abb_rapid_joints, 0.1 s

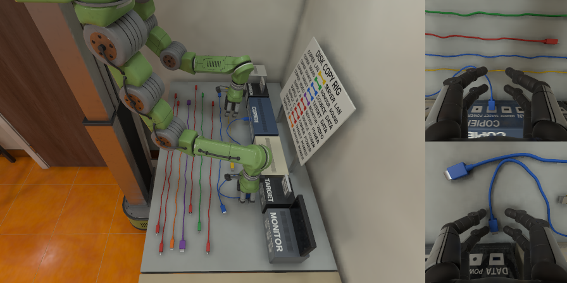R joints 21 12 -1 88 136 125 25, 457 -343 819, -3 0 -100, 0 100 0, 31, tips 18 -23 146, 18 23 147, -18 21 147, -18 -21 147. L joints -19 -16 54 62 131 137 58, 419 67 881, -13 0 -99, 1 100 0, 30, tips 18 23 147, 18 -23 147, -18 -22 147, -18 23 147. Torso joints 797. Base. Camera 305 -777 1677, 3 63 -77, 100 -1 2
T_ROB_R: MoveAbsJ [20.8,12.1,-1.4,88.0,135.6,124.9,25.2], vmax, fine, tool0;
T_ROB_R: g_MoveTo 30.7;
T_ROB_R: Set_thumb [18.4,-23.5,146.3];
T_ROB_R: Set_index [18.4,23.2,146.8];
T_ROB_R: Set_middle [-18.4,20.8,146.6];
T_ROB_R: Set_ring [-18.4,-20.8,146.6];
T_ROB_L: MoveAbsJ [-19.5,-16.3,54.3,62.3,131.0,136.6,58.0], vmax, fine, tool0;
T_ROB_L: g_MoveTo 30.0;
T_ROB_L: Set_thumb [18.4,23.0,146.6];
T_ROB_L: Set_index [18.4,-23.0,147.1];
T_ROB_L: Set_middle [-18.4,-22.4,146.8];
T_ROB_L: Set_ring [-18.4,22.9,146.8];
Set_torso [797.1];
Set_base [0.0,0.0,0.0];

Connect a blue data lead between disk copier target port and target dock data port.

T_ROB_R: g_MoveTo 27.8;
T_ROB_R: Set_thumb [18.4,-22.4,146.4];
T_ROB_R: Set_index [18.4,22.4,146.8];
T_ROB_R: Set_middle [-18.4,20.9,146.7];
T_ROB_R: Set_ring [-18.4,-20.9,146.7];
T_ROB_L: g_MoveTo 29.8;
T_ROB_L: Set_thumb [18.4,22.3,146.6];
T_ROB_L: Set_index [18.4,-23.2,147.0];
T_ROB_L: Set_middle [-18.4,-22.7,146.8];
T_ROB_L: Set_ring [-18.4,22.3,146.7];
Set_base [0.1,0.0,0.0];
